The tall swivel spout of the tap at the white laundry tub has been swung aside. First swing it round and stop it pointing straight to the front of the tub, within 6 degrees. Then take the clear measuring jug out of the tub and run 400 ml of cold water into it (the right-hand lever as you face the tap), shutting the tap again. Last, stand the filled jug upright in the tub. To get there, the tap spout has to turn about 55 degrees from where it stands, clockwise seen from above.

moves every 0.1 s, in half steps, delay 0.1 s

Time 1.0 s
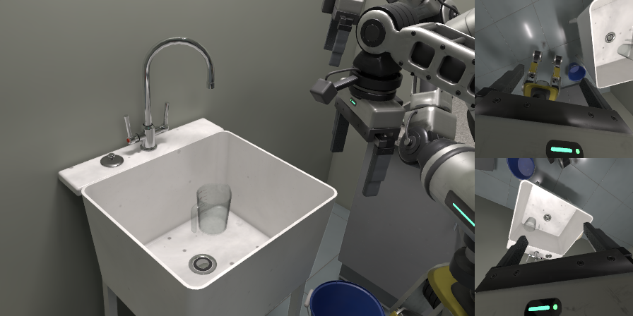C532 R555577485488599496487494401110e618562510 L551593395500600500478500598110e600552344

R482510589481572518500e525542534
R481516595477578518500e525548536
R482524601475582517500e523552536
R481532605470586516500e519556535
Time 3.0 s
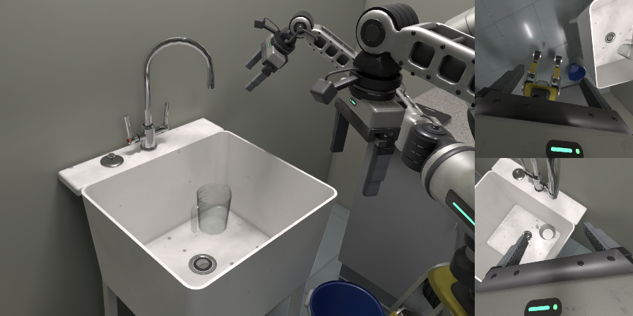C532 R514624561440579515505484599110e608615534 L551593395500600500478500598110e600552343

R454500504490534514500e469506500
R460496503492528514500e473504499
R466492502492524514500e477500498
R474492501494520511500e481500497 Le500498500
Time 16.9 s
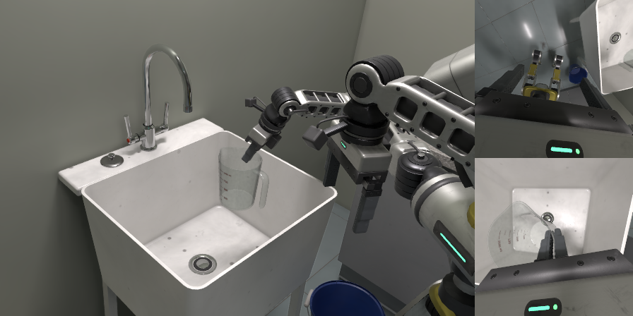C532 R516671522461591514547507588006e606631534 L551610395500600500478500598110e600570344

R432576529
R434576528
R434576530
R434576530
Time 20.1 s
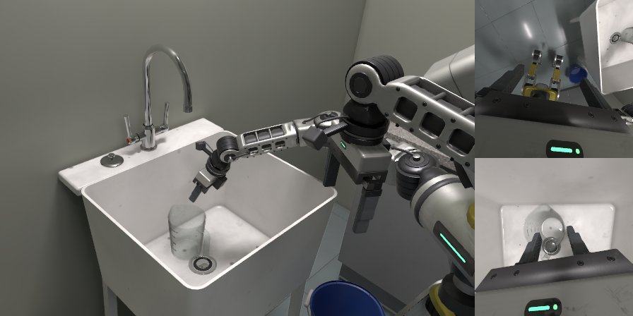C532 R484709529461590519553505585050e574642524 L551610395500600500478500598110e600570344

R535432424509520504500
R534430433512520508500
R528420464517516515500
R519412505520510521500
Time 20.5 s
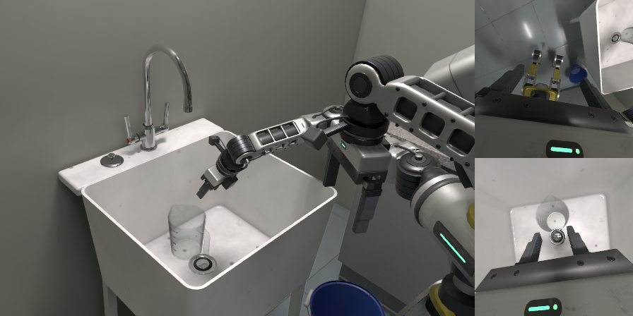C532 R492694515460586532564501577050e579639527 L551610395500600500478500598110e600570344

R506416546523504524500
R494426576523498526500
R482434591523494526500
R473440595523492524500
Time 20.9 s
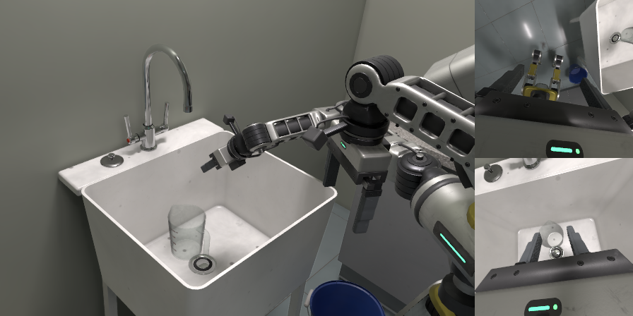C532 R492676526446570546565501576050e587636530 L551610395500600500478500598110e600570344

R460446593520492521500
R448452591516492519500
R436462585513494518500
R427468577511494514500
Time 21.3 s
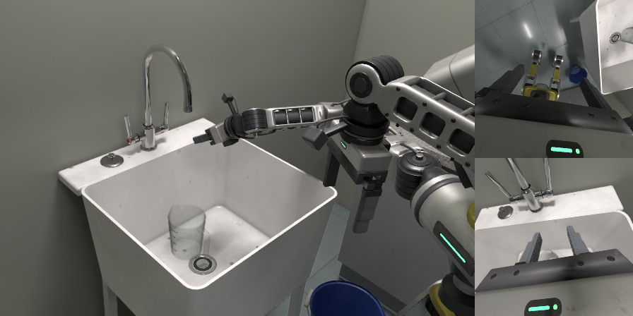C532 R483665546433554551561500579050e591635532 L551610395500600500478500598110e600570344

R420474572510494510500
R419480568508496511500e432504474
R423486559506498511500e429500468
R430488551506498509500
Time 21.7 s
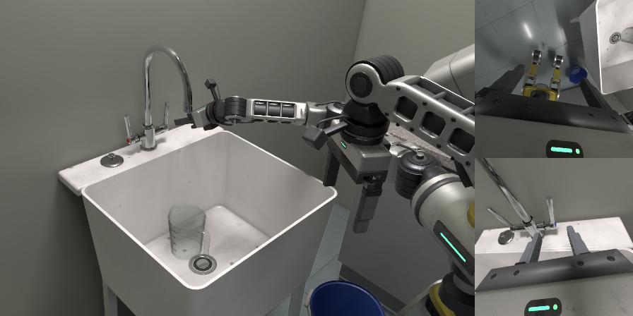C532 R466659562427545552558500581050e580636528 L551610395500600500478500598110e600569344

R439494542505498507500
R449500532505500507500
R462500523503500506500
R472500515503500504500
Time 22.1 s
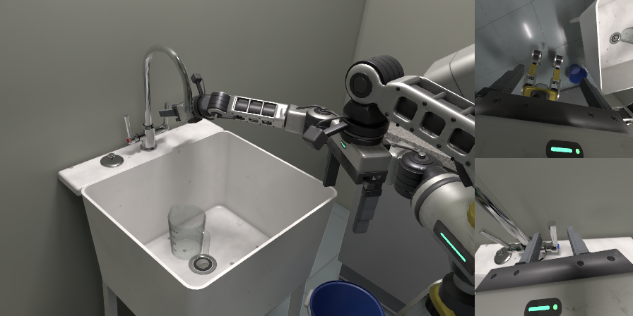C532 R455658571425539553558500582050e565637519 L551610395500600500478500598110e600569344

R485500507
R494500501500500502500
hold
hold
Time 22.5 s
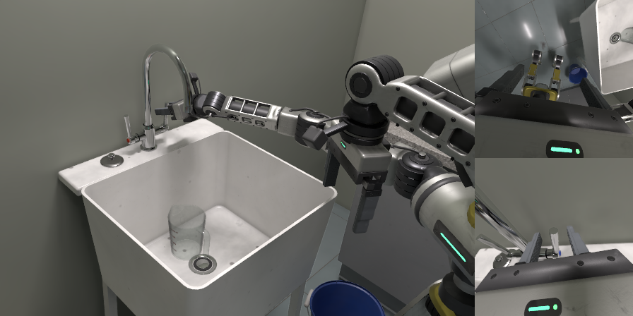C532 R452658572424537554558500582050e560637513 L551610395500600500478500598110e600569344

R500502500500500500460
R500502500500500500460
R500500500500500500461
hold
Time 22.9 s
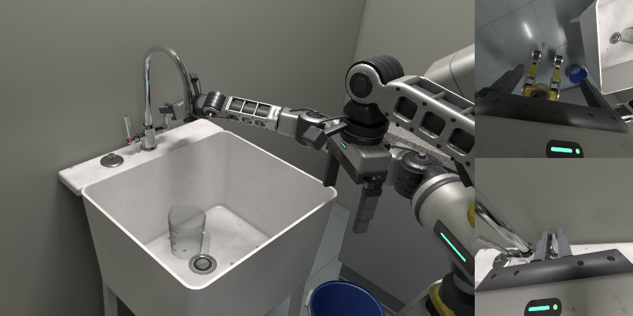C532 R452658572424537554558501581015e560637514 L551610395500600500478500598110e600569344

hold
hold
R512502488501502496500
R524506477501506494500
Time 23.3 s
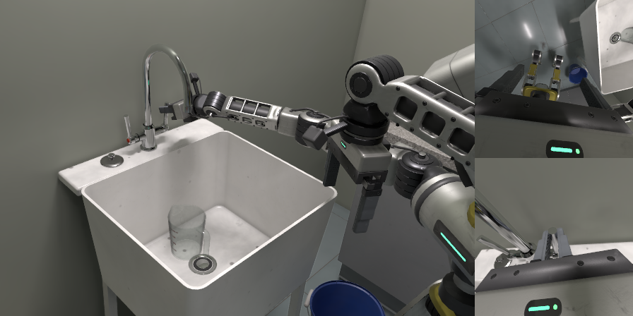C532 R452658572424537553558502581015e560638514 L551610395500600500478500598110e600569344

R537516469501506492500
R541526466500508490500
R541536466500510488500
R535546471499510486500
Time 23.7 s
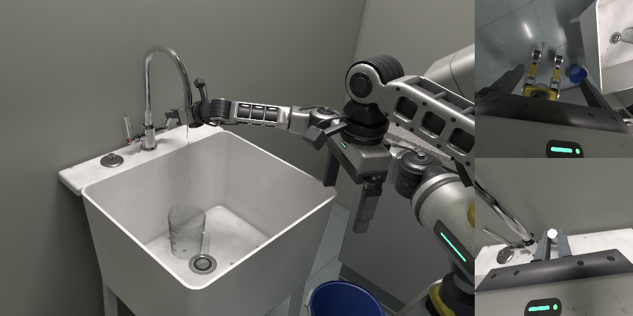C532 R458661566427538557562504578014e568638521 L551610395500600500478500598110e600569344

R529552478499510486500
R522552486500510488500
R515542493500508488500
R506530501
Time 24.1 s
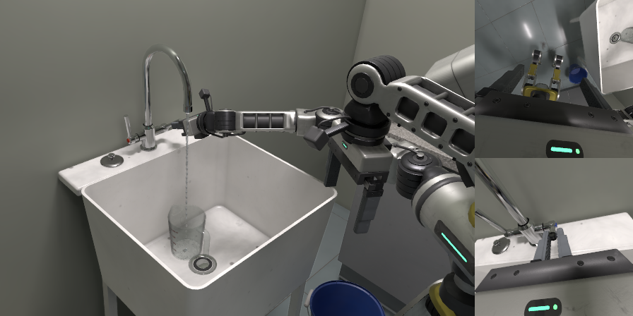C532 R463667562430540559565503576014e573639524 L551610395500600500478500598110e600569344

hold
hold
hold
hold
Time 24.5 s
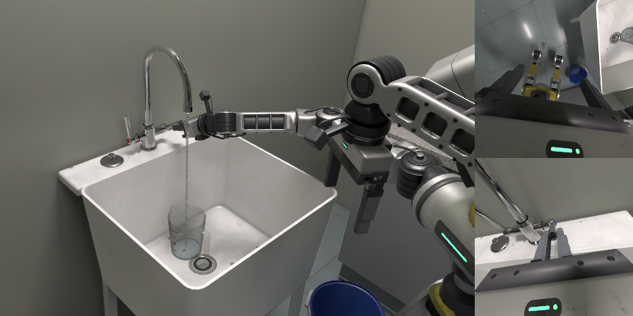C532 R464668562430541559565502576014e573639524 L551610395500600500478500598110e600569344

hold
hold
hold
hold
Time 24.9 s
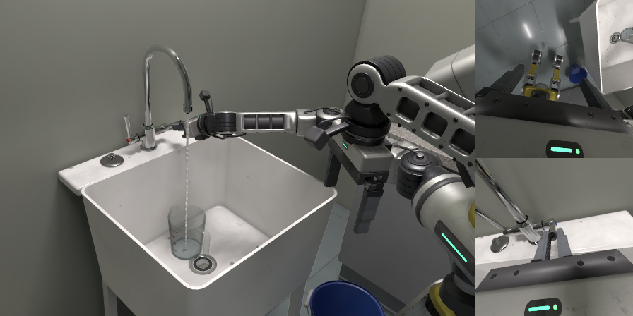C532 R464668562430541559565502576014e573639524 L551610395500600500478500598110e600569344

hold
hold
hold
hold
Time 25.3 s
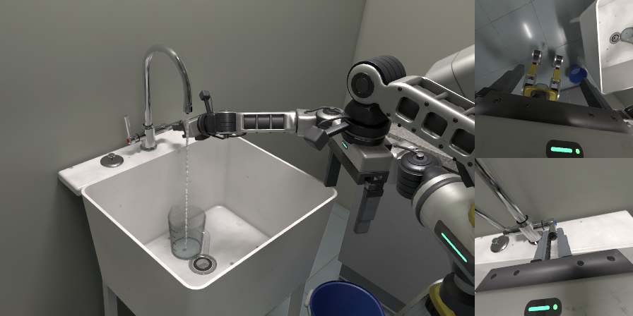C532 R464668562430541559565502576014e573639524 L551610395500600500478500598110e600569344

hold
hold
hold
hold
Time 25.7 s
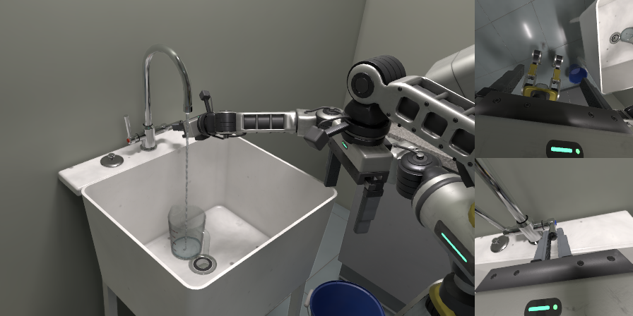C532 R464668562430541559565502576014e573639524 L551610395500600500478500598110e600569344

hold
hold
hold
hold
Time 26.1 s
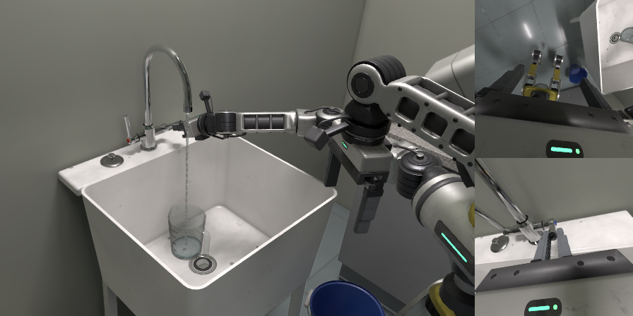C532 R464668562430541559565502576014e573639524 L551610395500600500478500598110e600569344

hold
hold
hold
hold
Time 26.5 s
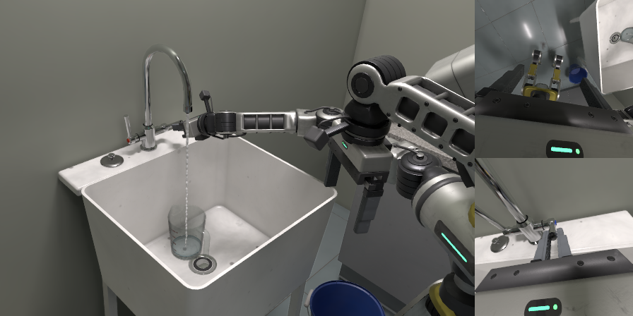C532 R464668562430541559565502576014e573639524 L551610395500600500478500598110e600569344

hold
hold
hold
hold
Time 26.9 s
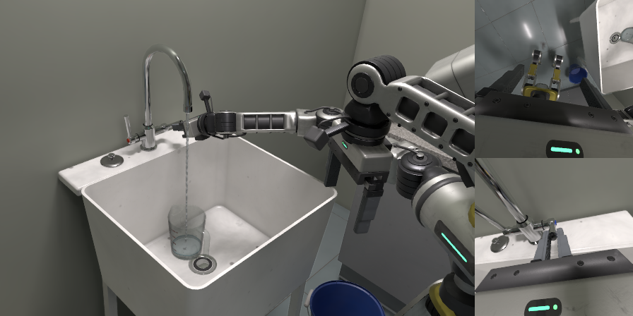C532 R464668562430541559565502576014e573639524 L551610395500600500478500598110e600569344

hold
hold
hold
hold
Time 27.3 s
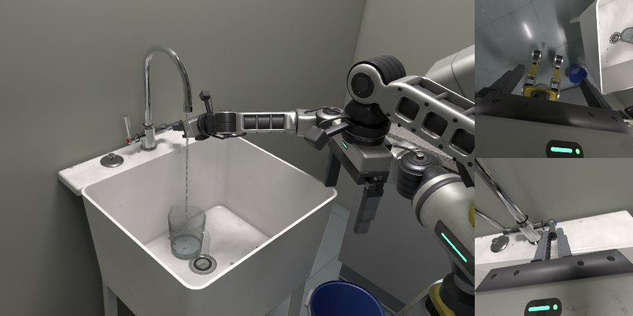C532 R464668562430541559565502576014e573639524 L551610395500600500478500598110e600569344

hold
hold
hold
hold
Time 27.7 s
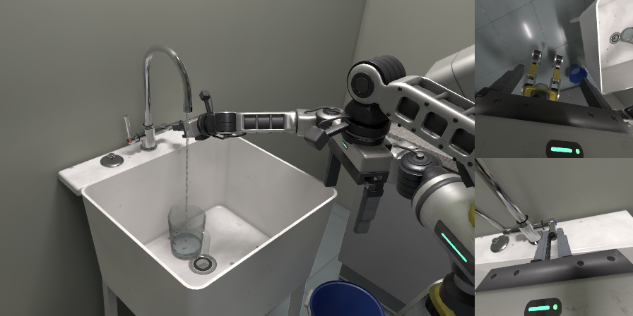C532 R464668562430541559565502576014e573639524 L551610395500600500478500598110e600569344

hold
hold
hold
hold
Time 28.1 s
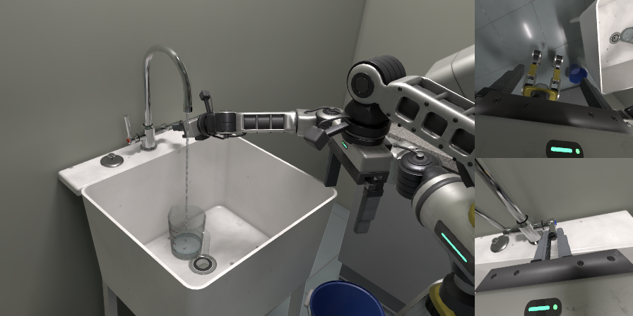C532 R464668562430541559565502576014e573639524 L551610395500600500478500598110e600569344

hold
hold
hold
hold
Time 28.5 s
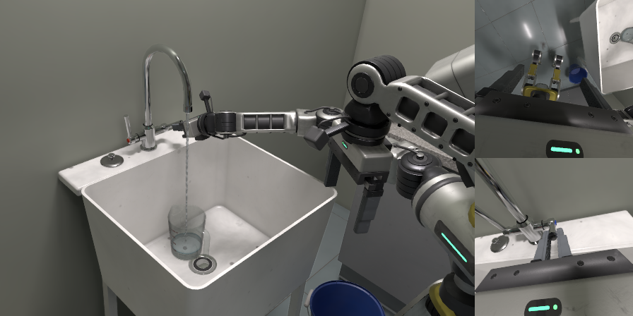C532 R464668562430541559565502576014e573639524 L551610395500600500478500598110e600569344

hold
hold
hold
hold
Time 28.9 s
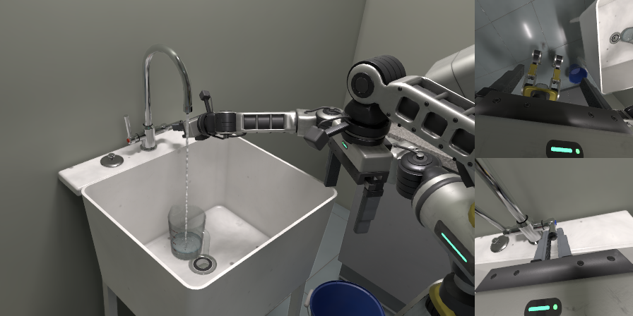C532 R464668562430541559565502576014e573639524 L551610395500600500478500598110e600569344

hold
hold
hold
hold
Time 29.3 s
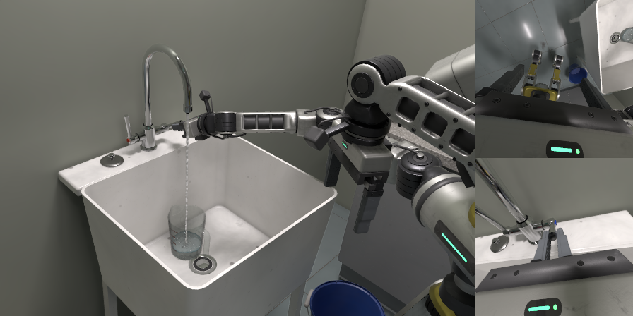C532 R464668562430541559565502576014e573639524 L551610395500600500478500598110e600569344

hold
hold
hold
hold
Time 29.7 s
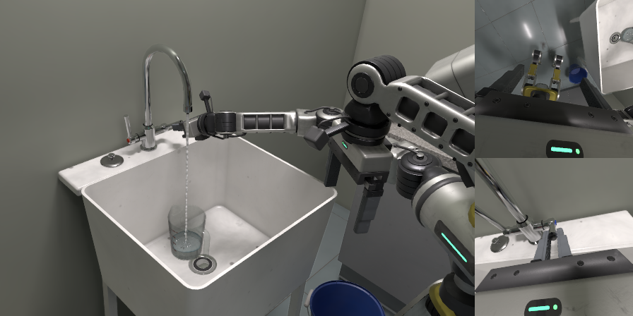C532 R464668562430541559565502576014e573639524 L551610395500600500478500598110e600569344

hold
hold
hold
hold
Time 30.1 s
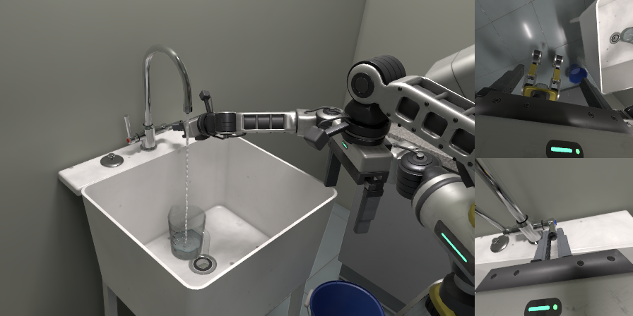C532 R464668562430541559565502576014e573639524 L551610395500600500478500598110e600569344

hold
hold
hold
hold
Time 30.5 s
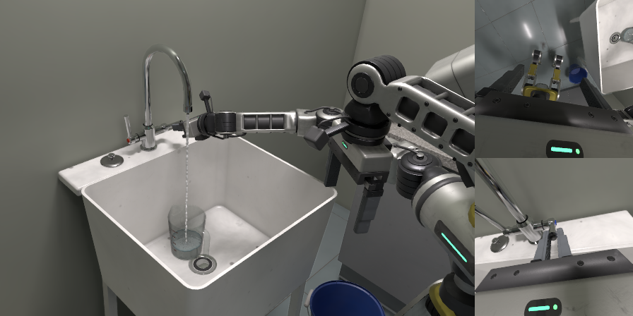C532 R464668562430541559565502576014e573639524 L551610395500600500478500598110e600569344

hold
hold
hold
hold
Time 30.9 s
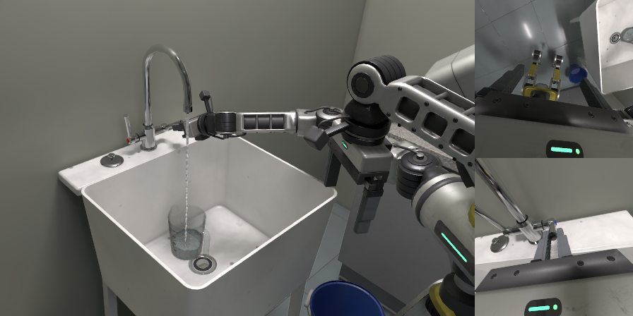C532 R464668562430541559565502576014e573639524 L551610395500600500478500598110e600569344

hold
hold
hold
hold
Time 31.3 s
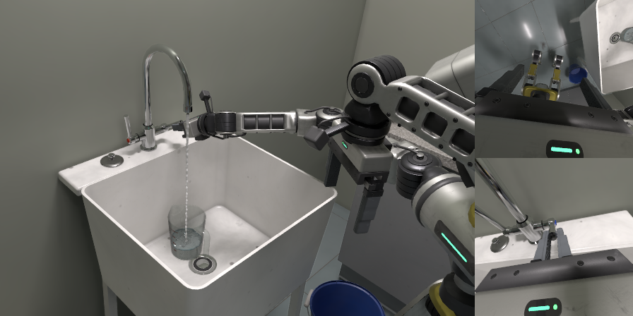C532 R464668562430541559565502576014e573639524 L551610395500600500478500598110e600569344

hold
R501516506
R494500511501504494500
R485482519503500495500
